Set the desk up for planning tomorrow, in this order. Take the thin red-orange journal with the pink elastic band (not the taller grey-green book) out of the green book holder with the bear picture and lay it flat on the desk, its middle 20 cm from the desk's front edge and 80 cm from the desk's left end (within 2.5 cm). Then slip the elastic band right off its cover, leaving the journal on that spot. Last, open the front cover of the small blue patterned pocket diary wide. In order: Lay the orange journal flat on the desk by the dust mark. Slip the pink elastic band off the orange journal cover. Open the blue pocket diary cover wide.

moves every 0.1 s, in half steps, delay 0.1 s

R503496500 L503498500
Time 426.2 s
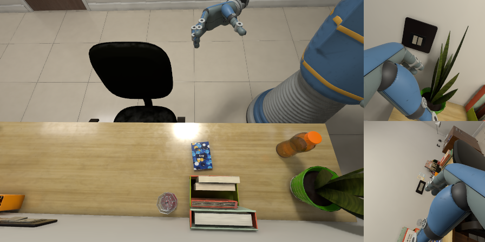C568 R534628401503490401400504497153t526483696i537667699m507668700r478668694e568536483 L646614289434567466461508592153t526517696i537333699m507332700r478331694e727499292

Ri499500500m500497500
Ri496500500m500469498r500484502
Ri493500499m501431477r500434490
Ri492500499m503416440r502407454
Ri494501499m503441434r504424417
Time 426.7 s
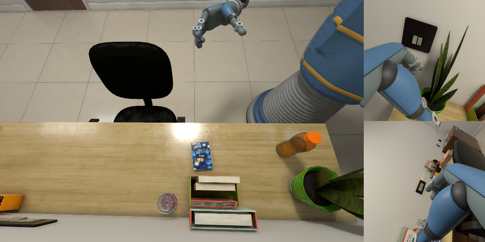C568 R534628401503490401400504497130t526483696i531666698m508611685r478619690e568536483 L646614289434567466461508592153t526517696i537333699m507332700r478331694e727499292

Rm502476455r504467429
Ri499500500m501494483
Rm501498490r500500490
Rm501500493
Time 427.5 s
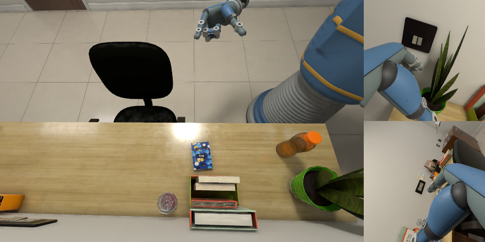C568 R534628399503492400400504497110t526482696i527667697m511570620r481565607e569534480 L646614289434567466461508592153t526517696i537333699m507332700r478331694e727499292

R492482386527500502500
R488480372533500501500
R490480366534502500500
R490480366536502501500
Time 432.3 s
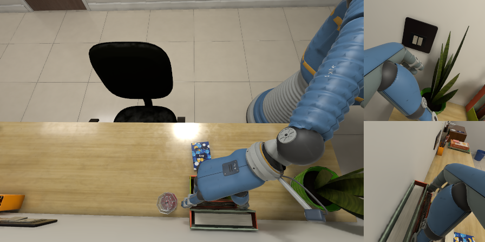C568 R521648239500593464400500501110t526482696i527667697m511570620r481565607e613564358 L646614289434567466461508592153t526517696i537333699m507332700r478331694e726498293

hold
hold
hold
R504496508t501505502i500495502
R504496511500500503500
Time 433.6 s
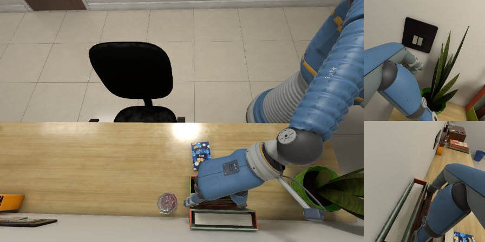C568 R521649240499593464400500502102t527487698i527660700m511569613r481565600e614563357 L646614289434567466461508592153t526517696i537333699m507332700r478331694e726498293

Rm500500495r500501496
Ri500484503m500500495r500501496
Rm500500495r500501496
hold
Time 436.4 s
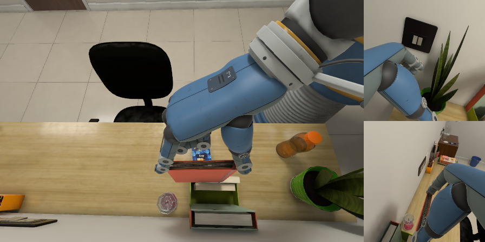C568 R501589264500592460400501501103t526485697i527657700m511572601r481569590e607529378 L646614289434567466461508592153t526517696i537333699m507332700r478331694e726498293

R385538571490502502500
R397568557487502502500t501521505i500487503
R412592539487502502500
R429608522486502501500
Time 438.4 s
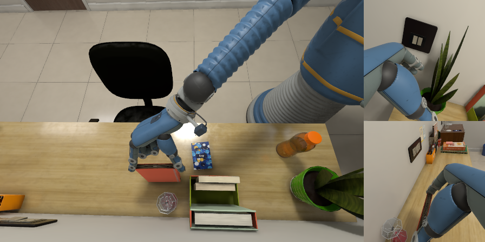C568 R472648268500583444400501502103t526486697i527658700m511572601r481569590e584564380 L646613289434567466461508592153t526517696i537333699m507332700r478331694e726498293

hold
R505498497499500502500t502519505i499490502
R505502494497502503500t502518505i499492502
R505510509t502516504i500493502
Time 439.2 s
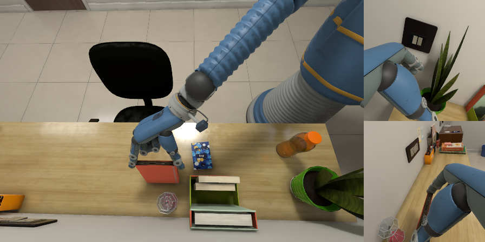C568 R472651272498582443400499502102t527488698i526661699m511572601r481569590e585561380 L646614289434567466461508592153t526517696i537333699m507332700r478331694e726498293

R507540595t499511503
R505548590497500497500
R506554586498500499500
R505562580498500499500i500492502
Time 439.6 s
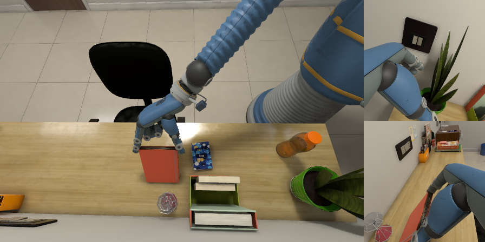C568 R472658289498580440400499503101t526489698i526660700m511572601r481569590e581550389 L646614289434567466461508592153t526517696i537333699m507332700r478331694e726498293

R507570576498498499500
R506576568497498497500t501510502
R507580560497500497500t501509502
R504580551497500497500e468556520
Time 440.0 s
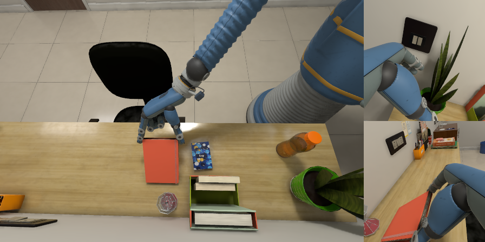C568 R472670300498579438400499502100t526491698i526661699m511572601r481569590e576552396 L646614289434567466461508592153t526517696i537333699m507332700r478331694e726498292

R506574539e473560511
R507566529498500499500
R505558522498500499500
R504546517
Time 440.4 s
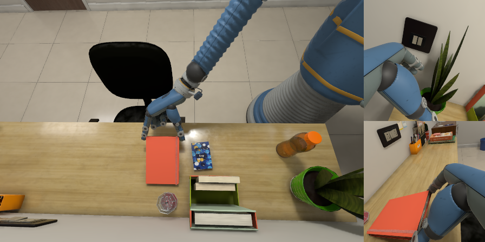C568 R473680305498578437400499502100t526491698i526660699m511572601r481569590e573557397 L646614289434567466461508592153t526517696i537333699m507332700r478331694e727499292

R504540511498500499500
R503534505
R505532504t499507502i501491502
R503532505
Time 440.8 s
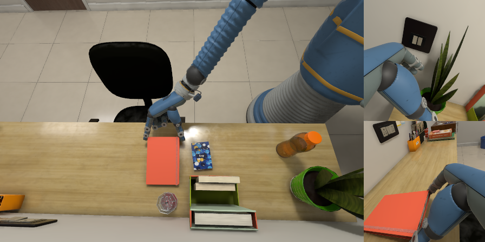C568 R473688307498577436400500502100t526490698i526659700m511572601r481569590e570564398 L646614289434567466461508592153t526517696i537333699m507332700r478331694e727499292

R503530505500500500500
R503528505
R503522505499500502500
R503514503
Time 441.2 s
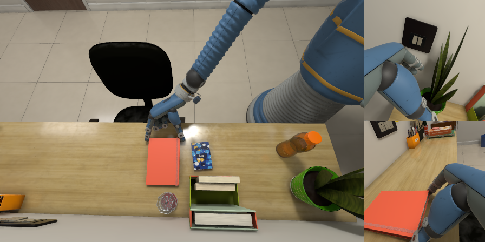C568 R473693308499577436400500502099t525490698i526659700m511572601r481569590e569567399 L646614289434567466461508592153t526517696i537333699m507332700r478331694e727499292

hold
hold
hold
R504494501
hold
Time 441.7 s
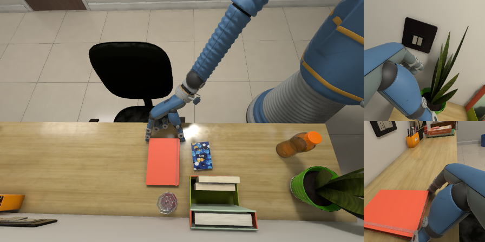C568 R473695308499577436400500502099t525490698i526659700m511572601r481569590e569569399 L646614289434567466461508592153t526517696i537333699m507332700r478331694e727499293

Rt500504501i500497501
Rt500499500i500501500
R503494503t500498500i500501500
Rt500497499i500502499
Rt501496499i501503499
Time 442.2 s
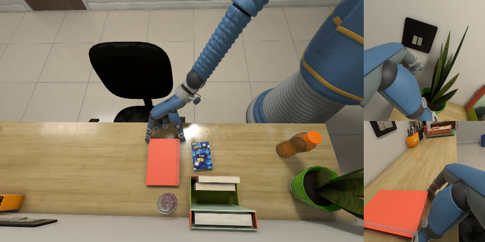C568 R473695308498577436400500502101t525489698i526661699m511572601r481569590e569569399 L646614289434567466461508592153t526517696i537333699m507332700r478331694e727499293

Rt501496499i501507498m500499505r500498504
Rt501496499i500510497m500499509r500498508
Rm500500509r500498508
Ri500502499m500500510r500499509
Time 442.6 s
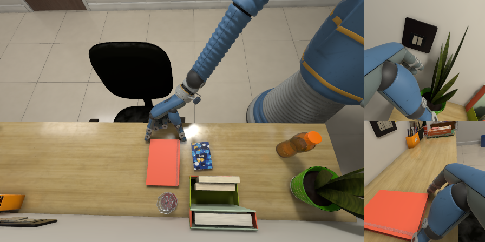C568 R473695308498577436400500502109t526484697i527667698m511571608r481567596e569569399 L646614289434567466461508592153t526517696i537333699m507332700r478331694e727499293

Rt501499500m500499508r500499508
Rt501499500m500499507r500498507
Ri500503499r500499504
hold
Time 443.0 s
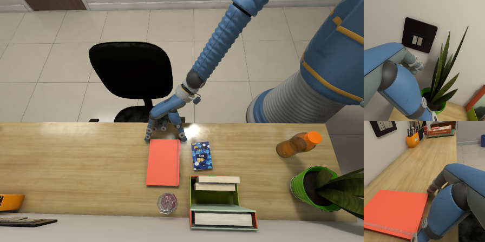C568 R473695308498577436400500502107t526483696i527662699m511570617r482565605e569569399 L646614289434567466461508592153t526517696i537333699m507332700r478331694e727499293

R503494503m500500501
R504484501503500500500
R504466498508500499500
R500450487514500499500
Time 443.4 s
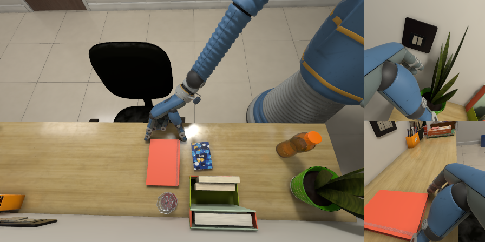C568 R473695309498577436400500502108t527483696i527664698m511570619r481565606e569567398 L646614289434567466461508592153t526517696i537333699m507332700r478331694e727499293

R495438472523500498500
R486442454531498497500
R478458437534498497500
R473474430533500499500
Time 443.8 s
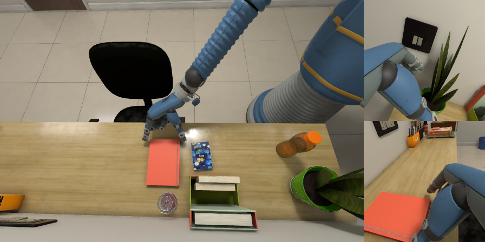C568 R472688306500582443400501502108t527483696i527664698m511570619r481565606e573563394 L646613289434567466461508592153t526517696i537333699m507332700r478331694e727499293

R476488435526500501500
R481492442520500501500
R486492449516500503500
R489492460513500503500
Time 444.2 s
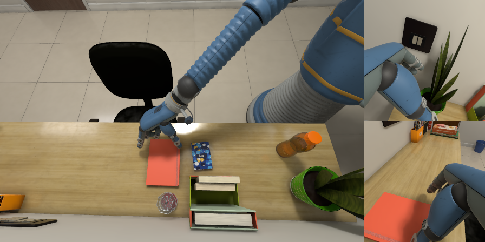C568 R467686296503591458400504501109t527483696i527664698m511570619r481565606e576574387 L646614289434567466461508592153t526517696i537333699m507332700r478331694e726499293

R495492472510500503500
R502494486
hold
hold
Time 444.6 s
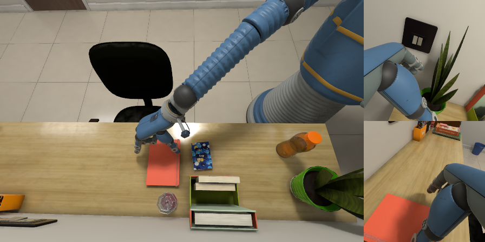C568 R465685290503594465400504502109t527483696i527664698m511570619r481565606e578590383 L646614289434567466461508592153t526517696i537333699m507332700r478331694e727498293

hold
hold
hold
hold
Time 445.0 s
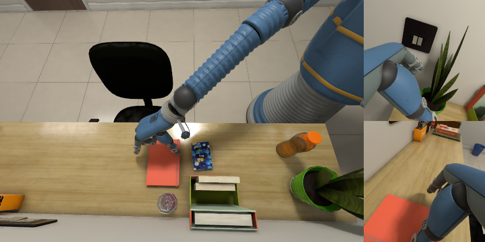C568 R465686290502594465400503502109t527483696i527664698m511570619r481565606e578590383 L646614289434567466461508592153t526517696i537333699m507332700r478331694e727498293

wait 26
Rt502505501i507506499
Ri507493503
Rt502507501i507487504
Rt501510501i506487504
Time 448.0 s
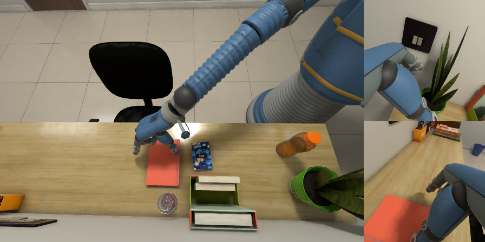C568 R465686290502594465400503502102t529488697i533661700m511570619r481565606e578590383 L646614289434567466461508592153t526517696i537333699m507332700r478331694e727498293

Rt501511501i504487503
Rt501511500i502486502
Ri501486502
Ri500486501
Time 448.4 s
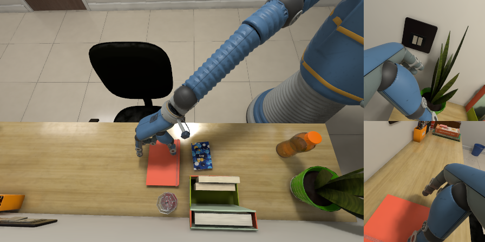C568 R465686290502594465400503502082t530500698i538644704m511570619r481565606e578590383 L646614289434567466461508592153t526517696i537333699m507332700r478331694e727498293

Ri499486501
Ri499487500
Ri499490500
Ri500494499
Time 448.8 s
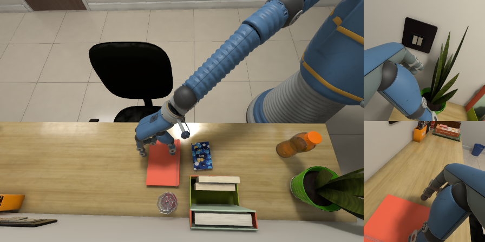C568 R465686290502594465400503502069t530503698i538626705m511570619r481565606e578590383 L646614289434567466461508592153t526517696i537333699m507332700r478331694e727498293

Ri500495499
Ri500496499
Ri500494499
Ri500494499
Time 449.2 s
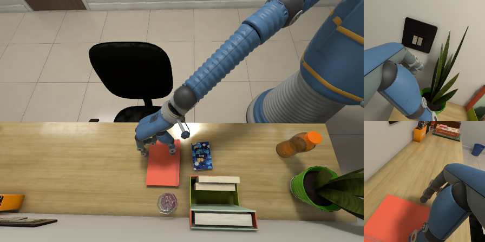C568 R465686290502594465400503502064t530503698i537616704m511570619r481565606e578590383 L646614289434567466461508592153t526517696i537333699m507332700r478331694e727498293

R511500515i500495499
R513506524500502500500i500496499
R514512536i500497499
R515512538i500497499
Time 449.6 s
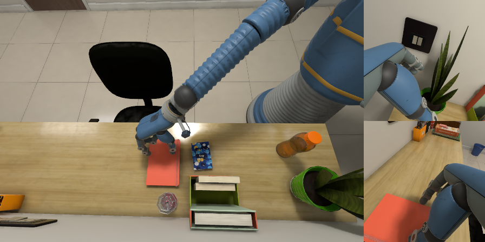C568 R465687292502593464400503502061t530503698i537610703m511570619r481565606e578585384 L646614289434567466461508592153t526517696i537333699m507332700r478331694e727498293

R513516532503500500500i500497499
R512516520i500497498
R508518509i500497498
R508518506i500497498
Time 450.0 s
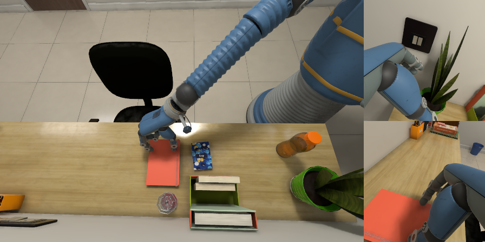C568 R466690296502594465400503502059t530503698i537606700m511570619r481565606e578582384 L646614289434567466461508592153t526517696i537333699m507332700r478331694e727499293

R506516502
R507516504i500498500
R510518503
Ri499498501
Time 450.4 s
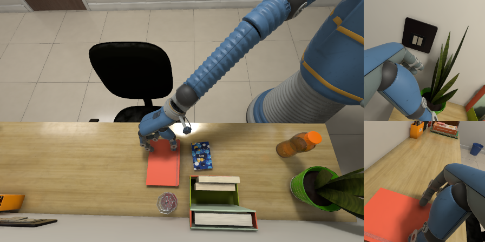C568 R465691296501594465400502502058t530503698i537603699m511570619r481565606e578584384 L646613289434567466461508592153t526517696i537333699m507332700r478331694e727499293

Rt498501501
Rt496503501i499500501
R512518505t495505501i499502501
Rt493503500i500504500
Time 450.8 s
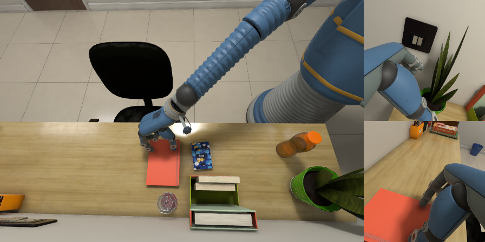C568 R465691296501594465400502502057t529503699i536602700m511570619r481565606e578585384 L646614289434567466461508592153t526517696i537333699m507332700r478331694e726499293

Rt493501500i500505500
Rt494499500i502506500
R510520506t494497499i503506500
R510524506t493493498i503506501
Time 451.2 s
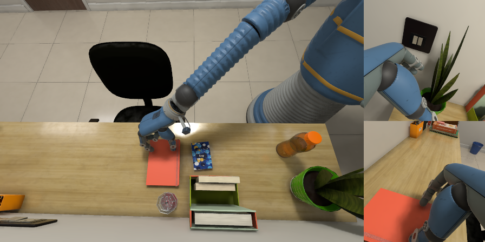C568 R465691296502594465400504503057t528504699i537604699m511570619r481565606e577586384 L646614289434567466461508592153t526517696i537333699m507332700r478331694e727499292

R510524506
R512524505502498501500t494502499i498496501
Rt493505499i496494500
R512524505t493507500
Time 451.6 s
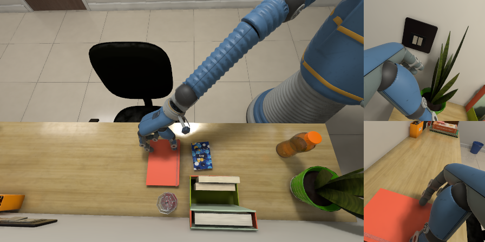C568 R465691296502593464400503503060t524500697i537603700m511570619r481565606e577586385 L646613289434567466461508592153t526517696i537333699m507332700r478331694e726499292

Rt494508501i497495500
Rt495510501
Rt496499501i500497500
Rt497492500i502498500
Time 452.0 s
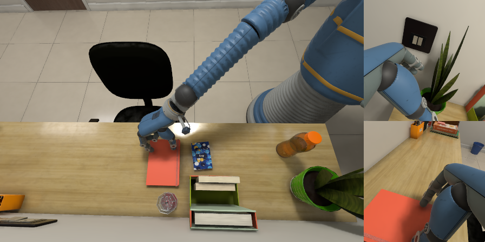C568 R465691295502593464400503502058t521502698i535602700m511570619r481565606e577587385 L646614289434567466461508592153t526517696i537333699m507332700r478331694e726499292

Rt496491499i503500499
Rt494485497i503504499
R516526506503500500500t493482495i503506500
R516524506t491479494i501508501
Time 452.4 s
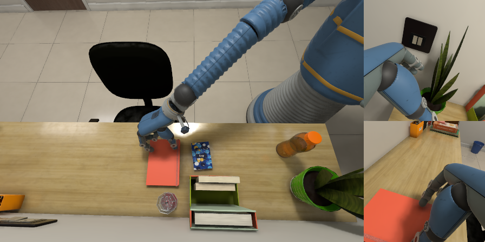C568 R465691296503593464400505502065t521494698i538601698m511570619r481565606e577587385 L646614289434567466461508592153t526517696i537333699m507332700r478331694e726499292

Rt490476491i499511503
Rt496481492i497510503
Rt502489496i497507502
Rt505497499i497506502
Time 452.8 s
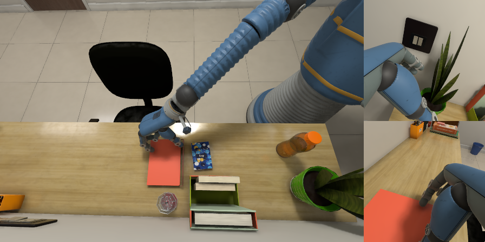C568 R465691296501593464400502503092t512468689i537602698m511570619r481565606e577586384 L646613289434567466461508592153t526517696i537333699m507332700r478331694e727499293

Rt504500500i498505502
R511522509t502500501i499504502
Rt501505503i500504502
Ri502505502
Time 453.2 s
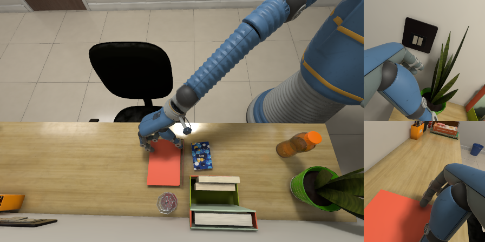C568 R465691295501593464400502502085t517474692i536600698m511570619r481565606e578586384 L646614289434567466461508592153t526517696i537333699m507332700r478331694e727499292

Rt500496498i503506502
R513512506504500498500t499496498i503508502
R511494499503500505500t500498499i502510503
R512484495504500508500t500502501i500512503
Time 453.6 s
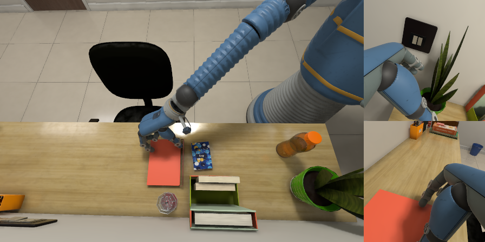C568 R465692296500594465400501503090t517469690i539600698m511570619r481565606e578585383 L646614289434567466461508592153t526517696i537333699m507332700r478331694e726499292

R515482494502500510500i497513502
R521484497502500510500t500501500i497508501
R526486501502500510500i498498500
R530492502502500510500t500501501i500493500
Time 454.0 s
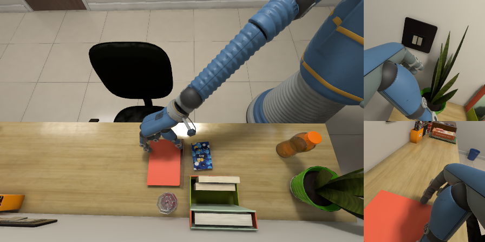C568 R466690295495594465400496503094t517472691i536613701m511570619r481565606e581581380 L646614289434567466461508592153t526517696i537333699m507332700r478331694e727499293

R528498500501500511500t500504502i501492499
R527502499501500511500t500503501i501495499
R527504499501500514500t500499500
R523502501501500511500
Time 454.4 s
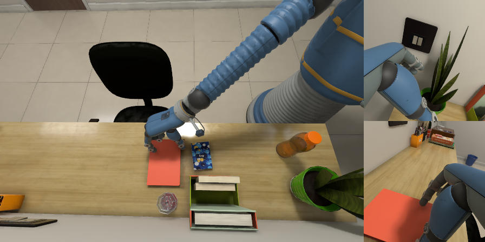C568 R470690295489593465401489502087t517474692i537604700m511570619r481565606e589576372 L646614289434567466461508592153t526517696i537333699m507332700r478331694e727498293

R520498501502500510500t500501501
R514496502t500499500
R513496500502500501500
R509492502500502497500
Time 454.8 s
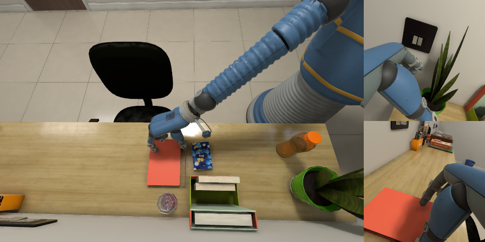C568 R472690295485593466401485502087t517474692i537604700m511570619r481565606e594576368 L646614289434567466461508592153t526517696i537333699m507332700r478331694e727498293

R510488501500500494500t500497499
R506472502501500493500t500497499
R504450501501500490500
R502442501499500489500t500501500
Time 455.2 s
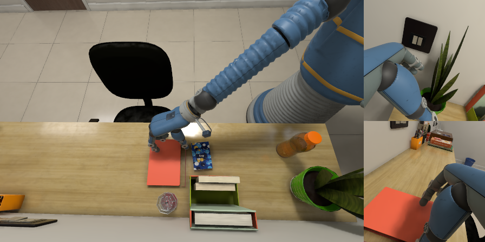C568 R473688295488593466401488503090t517471691i537604700m511570619r481565606e593572369 L646614289434567466461508592153t526517696i537333699m507332700r478331694e727499293

Rt500502501
R504476501
L502498501
R503496500
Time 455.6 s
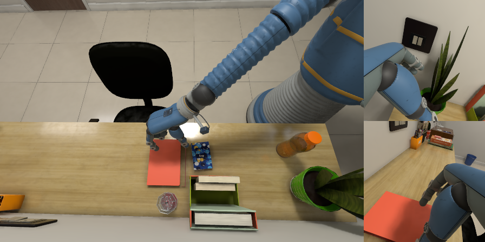C568 R473683295491593466400492503088t517473692i537604700m511570619r481565606e590567373 L646613289434567466461508592153t526517696i537333699m507332700r478331694e727498293

hold
Rt505520506i492531501
R507494501503496503500t509524506i491546500
R513490500506492505500t508514504i491545499
